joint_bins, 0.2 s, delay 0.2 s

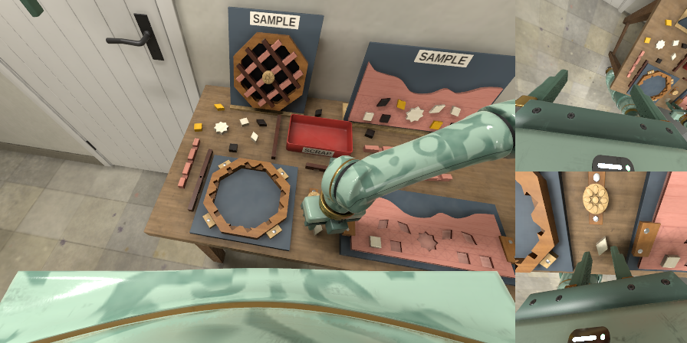R joints 84 36 -123 130 80 -79 119, 269 -148 49, -1 0 -100, 11 -99 0, 34. L joints 120 52 -103 70 150 -130 65, 511 414 398, 0 0 -100, 0 -100 0, 110. Torso joints 423. Base. Head 0 60. Camera 106 0 583, 50 0 -87, 0 -100 0

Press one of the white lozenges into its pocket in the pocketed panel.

122 127 127 123 122 131 126 79 128 128 128 128 128 128 128 255 128 128 128 128 128 128
